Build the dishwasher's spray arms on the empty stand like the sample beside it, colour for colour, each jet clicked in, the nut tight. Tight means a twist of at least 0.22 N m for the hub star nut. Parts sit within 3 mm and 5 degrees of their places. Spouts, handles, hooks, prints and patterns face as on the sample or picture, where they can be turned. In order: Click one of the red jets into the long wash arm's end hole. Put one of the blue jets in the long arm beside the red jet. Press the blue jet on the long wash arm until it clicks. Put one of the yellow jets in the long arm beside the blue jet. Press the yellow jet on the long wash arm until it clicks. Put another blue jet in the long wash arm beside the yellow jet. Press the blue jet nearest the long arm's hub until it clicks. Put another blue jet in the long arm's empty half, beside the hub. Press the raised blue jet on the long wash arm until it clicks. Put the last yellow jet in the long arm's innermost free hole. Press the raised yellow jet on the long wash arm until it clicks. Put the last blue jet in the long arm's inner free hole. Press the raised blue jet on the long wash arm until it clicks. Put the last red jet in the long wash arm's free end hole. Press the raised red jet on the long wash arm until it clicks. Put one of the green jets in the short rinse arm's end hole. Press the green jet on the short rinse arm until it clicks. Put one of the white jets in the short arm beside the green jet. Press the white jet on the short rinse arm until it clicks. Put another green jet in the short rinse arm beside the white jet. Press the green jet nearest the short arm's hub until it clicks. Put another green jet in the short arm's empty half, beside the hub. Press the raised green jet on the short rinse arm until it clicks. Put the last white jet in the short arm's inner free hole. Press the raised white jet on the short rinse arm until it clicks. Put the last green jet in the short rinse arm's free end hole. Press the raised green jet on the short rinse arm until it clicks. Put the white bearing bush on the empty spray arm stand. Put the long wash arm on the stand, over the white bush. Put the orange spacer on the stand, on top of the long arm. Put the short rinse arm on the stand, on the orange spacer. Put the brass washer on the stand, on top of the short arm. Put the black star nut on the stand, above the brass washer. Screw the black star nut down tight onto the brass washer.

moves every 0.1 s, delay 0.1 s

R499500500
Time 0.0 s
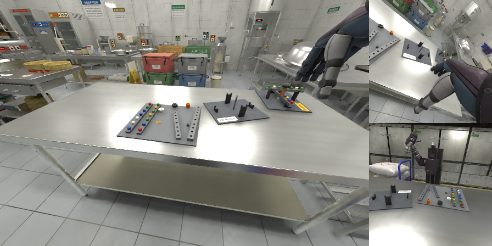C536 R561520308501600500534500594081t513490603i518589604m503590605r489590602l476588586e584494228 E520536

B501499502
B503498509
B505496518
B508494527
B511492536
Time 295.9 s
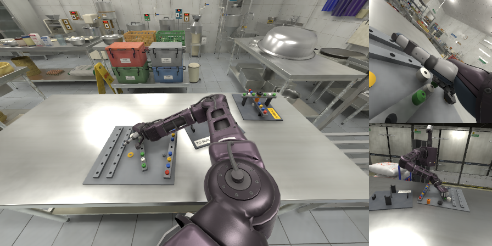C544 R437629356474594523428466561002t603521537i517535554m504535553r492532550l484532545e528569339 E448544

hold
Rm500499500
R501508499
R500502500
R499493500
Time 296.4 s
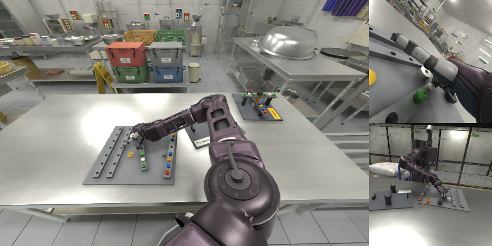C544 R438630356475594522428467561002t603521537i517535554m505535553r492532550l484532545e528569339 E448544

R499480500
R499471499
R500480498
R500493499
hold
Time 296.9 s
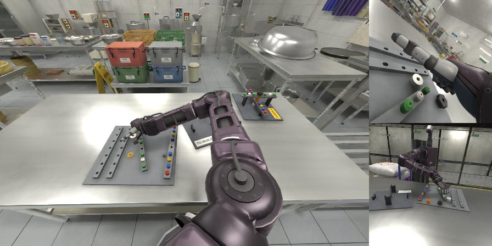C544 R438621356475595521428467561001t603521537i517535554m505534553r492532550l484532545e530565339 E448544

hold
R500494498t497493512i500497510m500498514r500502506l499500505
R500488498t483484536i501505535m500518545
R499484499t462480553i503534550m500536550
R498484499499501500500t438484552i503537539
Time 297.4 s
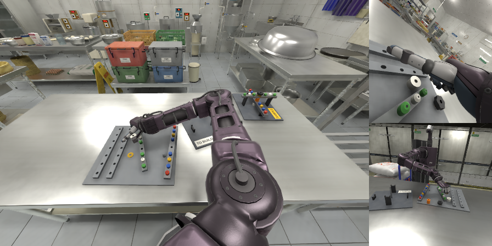C545 R438618356475595521428467561012t595510560i517533577m504536583r492534555l483532549e530564339 E448544

R497488499495504501500t424496534
R496494499490508502500t444502515e495494501
R495498499487510502500t470508503e493496501
R494500498486510502500t491509500e491498501
R494501498487510503500t498503500i500498500m500497499e493499501
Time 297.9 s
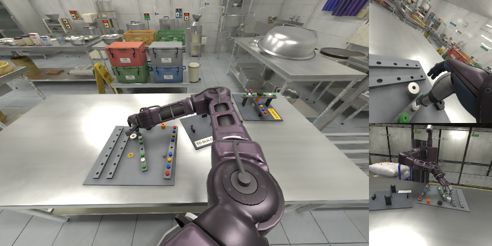C545 R436615355475596510437476574052t514503605i520568605m505569606r492534555l482532550e529562339 E448544

R494500498488509503500t500519499i499490499m500489498r500500498l500501499
R494501498487509502500t500504500i500498500m500498500r500499500l500501500
R494501498487509502500t501520497i500493499m500494499r500500498l500501499
R496501499490508502500t500495500i501507500m500507501r500500501l500500501
R497500499493506502500
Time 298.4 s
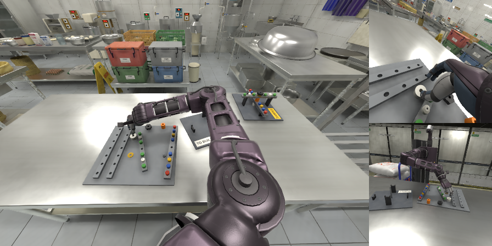C545 R433615354471595492451493587029t513520604i519561605m505562604r492534554l482533549e524562339 E448544

R498500499495504501500
R498500498496503501500
hold
hold
hold
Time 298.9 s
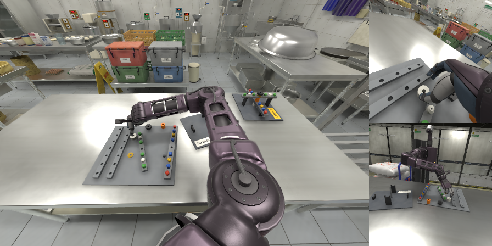C545 R432615354468594486456499590045t513511605i520569605m505569605r492534555l482533550e523562339 E448544

R500505499
R500510499
R500514500
R500515499
R500510499
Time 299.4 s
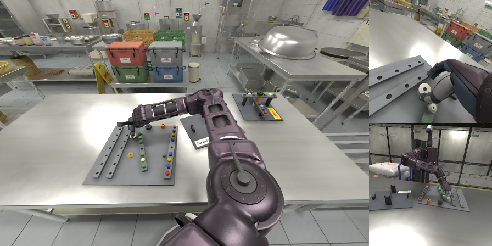C545 R432620354469594486456498590045t513511605i520569605m505569605r492534555l482533550e523564339 E448544

hold
hold
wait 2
R500505498
R501511498
R501513499
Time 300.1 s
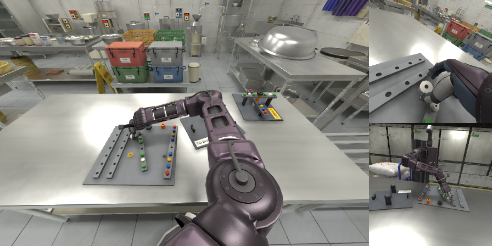C545 R432624354469594486456498590045t513511605i520569605m505569605r492534555l482533550e522565339 E448544

R500511499
R500506499
R500502499
hold
hold
Rt500506500i500495500m500495500
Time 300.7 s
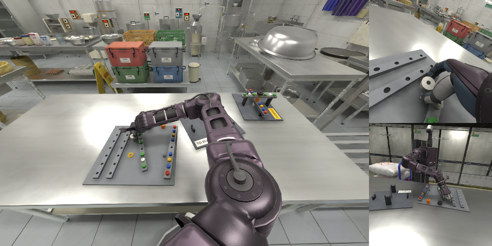C545 R432628354468594486456498590045t513511605i520569605m505569605r492534555l482533550e522568339 E448544

hold
Rt500506500i500495500m500495500
Rt500505500i500495500m500495500
Rt500504500i500496500m500495500
Rt500504500i500496500m500495500
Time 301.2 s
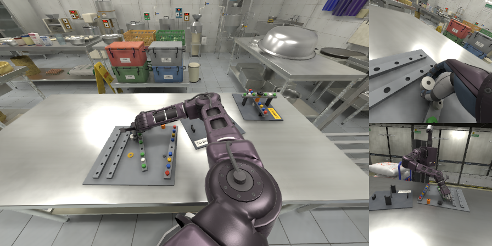C545 R432628354468594486456498590031t513518605i520562605m505562605r492534555l482533550e522568339 E448544

Rt499500500i500496500m500495500
Rt500503499i500499500m500499499l500500499
Rt500509498i499498500m500498499r500500499l500500498
Rt501515496i499497499m500496498r500500497
R500498499t501513497i499496499l501500498
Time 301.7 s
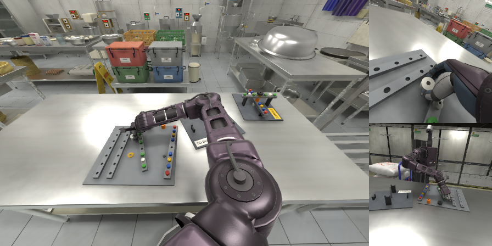C545 R432628354468594486456498590028t513519604i520560605m505560605r492534555l482533549e522568339 E448544

R500493499i499494499m500493498l501500498
R500487499r499500498
R503482500r499500498l500500498
R508479501r500500498l500500498e511488501
R521480505e523486500
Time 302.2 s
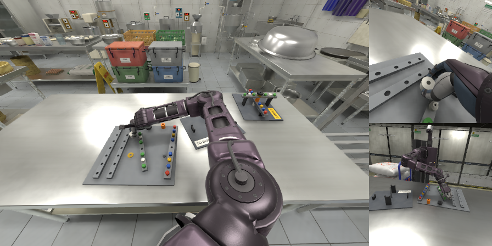C545 R433622354468594486456498590027t513520604i519560605m505560605r491534551l482533546e523566339 E448544

R535483508r500500498l500500498e535486498
R545487511
R549490513
R551491514r500501498l500501499
R551492513
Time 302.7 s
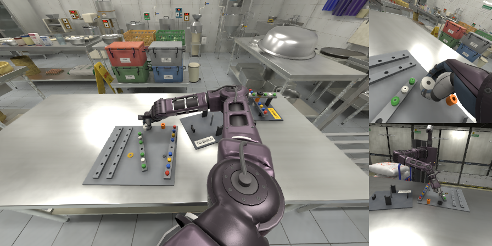C545 R453615360468594486456498590027t513520604i519560605m505560605r492534549l482533544e541560337 E448544

R550492513
R551492513
R551492514
R550492514
R549491514
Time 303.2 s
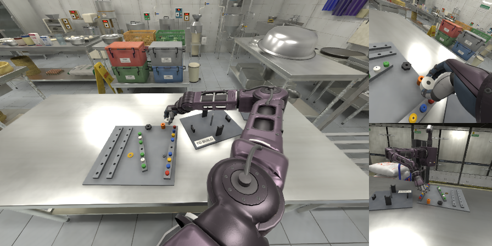C545 R480611368468594486456498590027t513520604i519560605m505560605r492535548l482534544e563556327 E448544

R550491514
R550490513e524496479
R550489513e521499479
R549489513
R548489513
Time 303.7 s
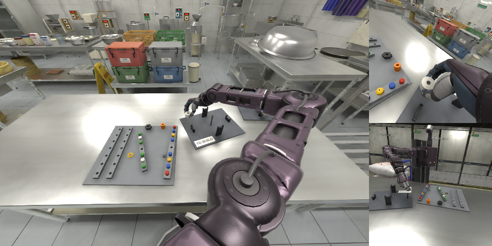C545 R507606376468594486456499590027t513520604i519560605m505560605r492535548l482534544e577553315 E448544

R544489512
R539490511
R527494508
R516496505
R507498501
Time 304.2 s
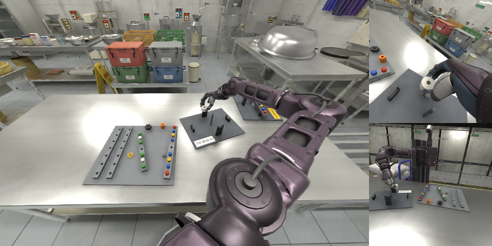C545 R527601382468594486456499590027t513520604i519560605m505560605r492535548l482534544e583553309 E448544

hold
hold
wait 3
R498500500
hold
hold
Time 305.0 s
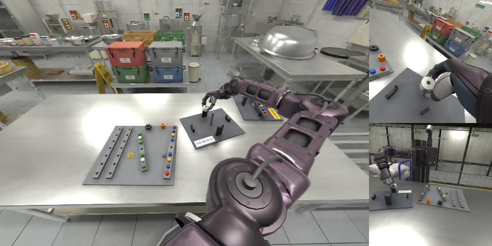C545 R528601382469594486456499590027t513520604i519560605m505560605r492535548l482534544e583553308 E448544

hold
R504500497
R510500495501500499500
R516501492
R520502490
R518503491500500499500t500511498i500493498r500501499l500501499
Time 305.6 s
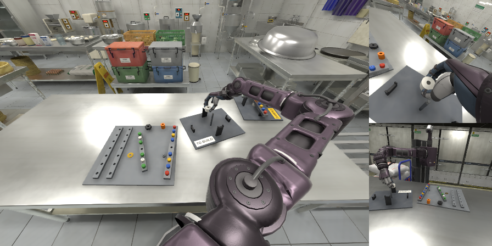C545 R532602381469594487456498590027t513520604i519560605m505560605r492535548l482534544e585553306 E448544

R512504494
R506505497
R501506499
R499506499i500495499m500495498r499501500
R498505500
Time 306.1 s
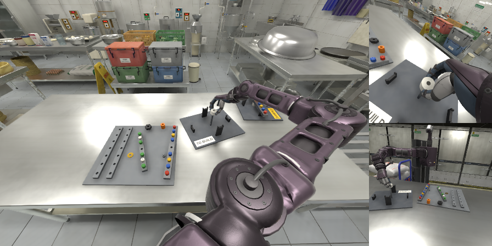C545 R539604378470595487456499590027t512519605i520559605m505559605r492536547l482535543e587554302 E448544

R499504499
hold
hold
hold
hold
R499506500
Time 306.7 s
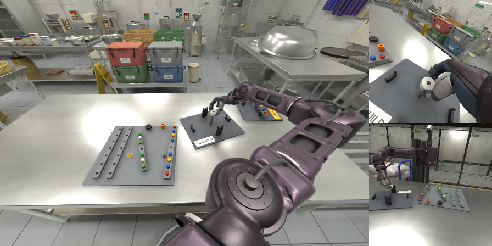C545 R538606378470595487456499590027t512520605i521560605m505559605r491536547l481535543e587554302 E448544

R499513500t502512497i499495499
R499520499
R499524499
R499527499
R499527500
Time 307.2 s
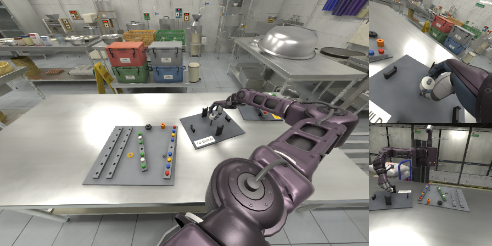C545 R538614378470594487456499590027t513520604i521560605m505560605r491536547l481535543e586556303 E448544

R499523500
R499519499
R499514499
R499510499
hold
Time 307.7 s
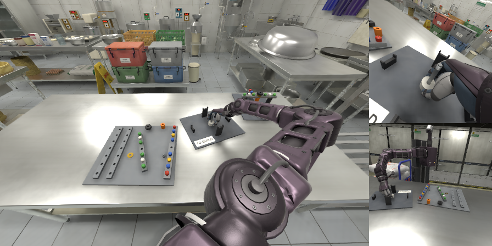C545 R538625378470594487456499590027t513520604i521560605m505560605r491536547l481535543e585559306 E448544

hold
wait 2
Rt501508498i499495499m500495499
Rt500503500i500498500m500498500
Rt500499500i500501500m500501500
Rt500497500i500503500m500503500
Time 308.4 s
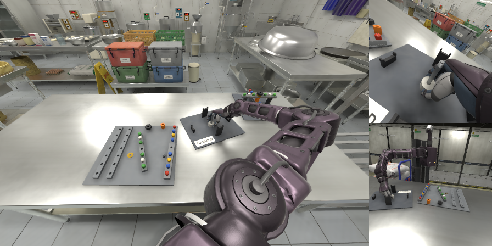C545 R539627378470595487456499590028t513520604i521560605m505560605r491536547l481535543e584560306 E448544

Rt500495500i500505500m500505500
Rt500492500i500507500m500507500r500498502l500499503
Rt500494500i499504500m500505500r500499502
Rr500498506l501498505
Rr500499504l500500503
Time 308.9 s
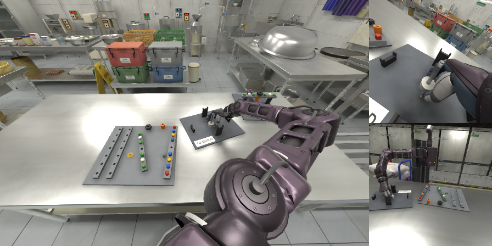C545 R539627378470595487456499590042t513512605i521567605m505567605r491535549l481534545e584560306 E448544

Rl500500503
R498499500r500500502l500500501
R498492500l501500501
R498484499r500500502l501500501e503499495
R498474498502496499500
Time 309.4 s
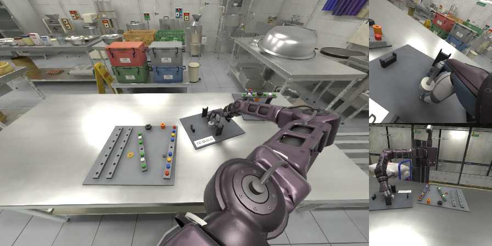C545 R538626378470594487456499590044t513511605i520567605m505568605r491534553l481533548e584560306 E448544

R495467497503491498500r500500502
R491466493504486497500l500499501
R484469489505483497500
R474477481505482497500
R464486474505482497500
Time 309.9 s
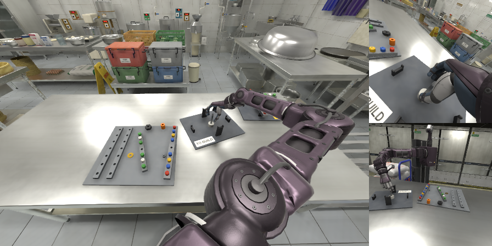C545 R535611376476596488440495580044t513511605i520567605m505568605r491534556l482533550e586558303 E448544

R458494469505481497500
R457498469504481497500
R457501468504481497500
R457503469505482498500e493502510
R458506469505482498500
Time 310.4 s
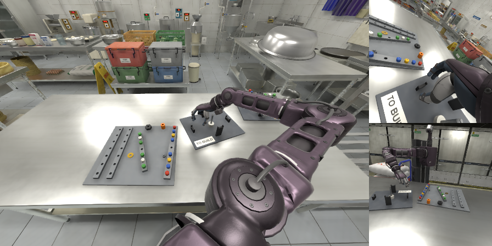C545 R515607360486598490417494555044t513511605i520567605m505568605r491534556l482533550e586556305 E448544

R459510469505482497500
R460516470505481497500
R460519471505482497500
R463520472505483497500
R467519474504484497500
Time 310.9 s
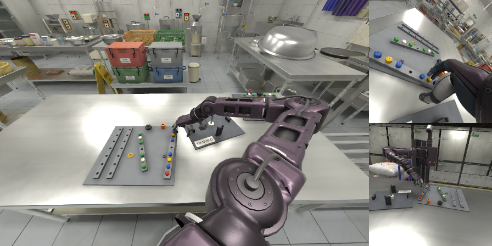C545 R495614345493600496403494524044t513511605i520567605m505568605r491534556l482533550e578555314 E448544

R476514481503488498500
R485508489502493499500
R492504494501497500500
hold
hold
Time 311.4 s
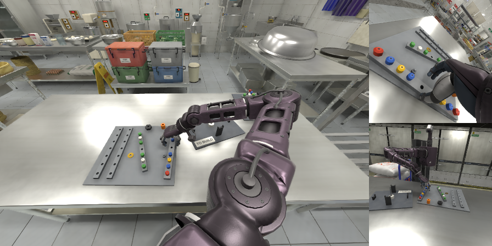C545 R484621336497600501400497505044t513511605i520567605m505568605r491534556l482533550e570556322 E448544

hold
hold
R500504500
R500509500
R500513499
R499514499
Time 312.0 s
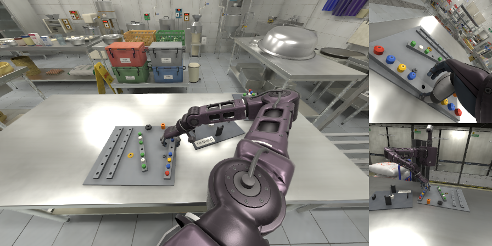C545 R484623336496600500400496505044t513511605i520567605m505568605r491534556l482533550e569556323 E448544

R499512500
R499509500
hold
R499501499
hold
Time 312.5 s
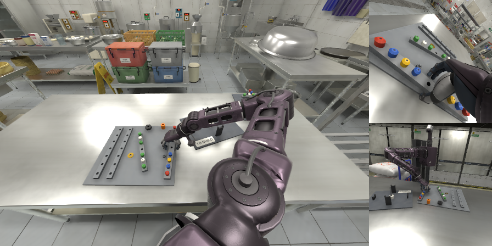C545 R484628337496600500400496505044t513511605i520567605m505568605r491534556l482533550e567557324 E448544

hold
Rt500505500i500495500m500495500
hold
Rt500505500i500495500m500495500
Rt500504500i500495500m500495500
Rt500504500i500496500m500495500
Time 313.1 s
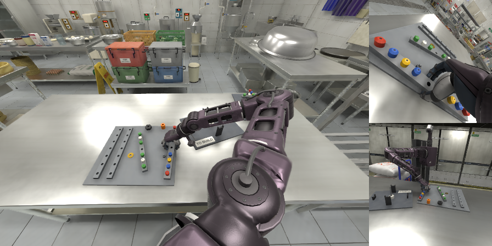C545 R484628337496600500400496505034t513516605i520562605m505562605r491534556l482533550e567557324 E448544

Rt499504500i500496500m500495500
Rt499504500i500496500m500495500
Rt500504500i500495500m500499500
R500500499t500501500i500499500m500499500
Rt501507498i500498499m500496498r500500499l501500499
Rt501512497i499495499m500493498r500500497l501500498
Rt501515496i499493498m500491497
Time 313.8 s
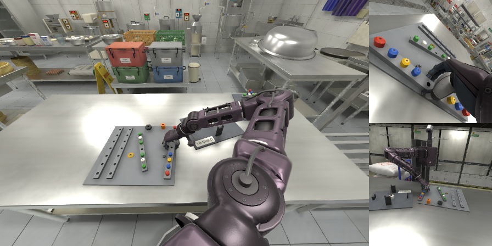C545 R484628337496600500400496505025t513520605i520558605m505558606r491534556l482533550e567557324 E448544

R500497499i499493498l501500498
R500491499t501515496i499492498r500500498l501500498
R501484501500501500500r500500498
R505479503500504500500r500500498l500500498
R510474507500509500500e516500485
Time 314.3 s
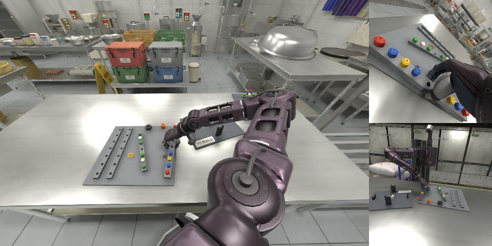C545 R484625337497600500400497506023t513521604i520557605m506557605r491534552l483533547e569556323 E448544

R517470512500514500500r500500498l500500498e521501481
R522468516500517500500
R524467517500518500500
R524468517500518500500r500501498l500501499
R525470519501518500500
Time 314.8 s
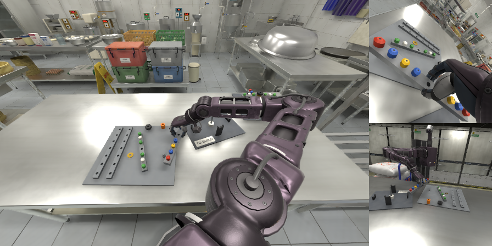C545 R494609344497600501405496531023t513521604i520557605m506557605r492533550l482533545e579555314 E448544

R526474520501518500500
R527481521500518499500e511503485
R528488521500518499500
R530493523500518500500
R531498523500518500500
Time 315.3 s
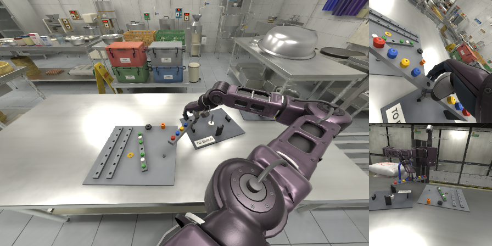C545 R508598355497600502420496560023t513521604i520557605m506557605r492534548l482534544e585555305 E448544

R532500524500518500500
R533502525500518499500e504501493
R534503526501518499500e503504494
R533503526501517499500
R531504524500517500500
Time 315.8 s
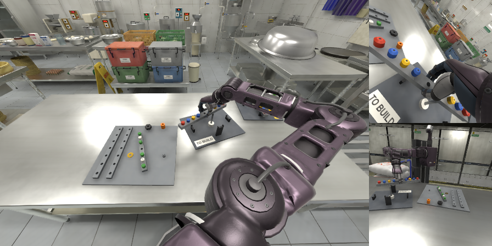C545 R526599369498600503444497583023t513521604i520557605m506557605r492534548l482534544e588556301 E448544

R525504519500514500500
R517502513501510499500
R509500506501505499500
hold
hold
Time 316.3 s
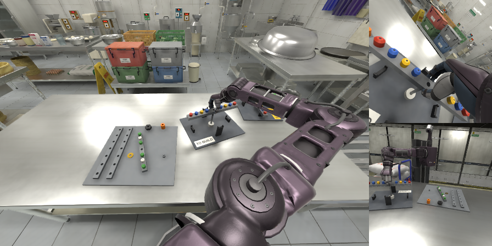C545 R538601378499600504463496593023t513521604i520557605m506557605r492534548l482534544e588556301 E448544

hold
hold
R498502500
R498505500500500501500
R499507500
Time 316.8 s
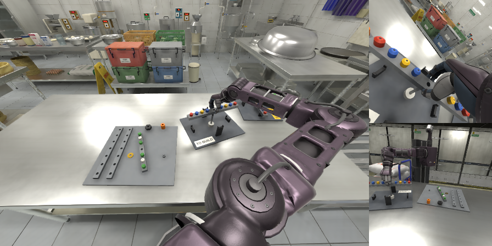C545 R538602378499600504463496593023t513521604i520557605m506557605r492534548l482534544e588556301 E448544

R499506500
R499505499
R499504499
R499502499
hold
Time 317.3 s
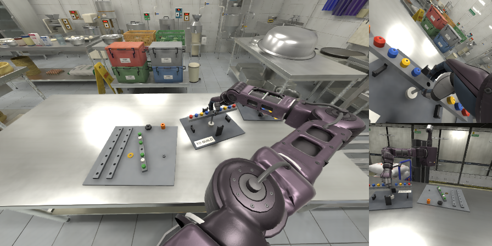C545 R538606378498600504463496593023t513521604i520557605m506557605r492534548l482534544e588556301 E448544

hold
R499506499
R499514499
R498521500e498505503
R498524500500501499500e496506506
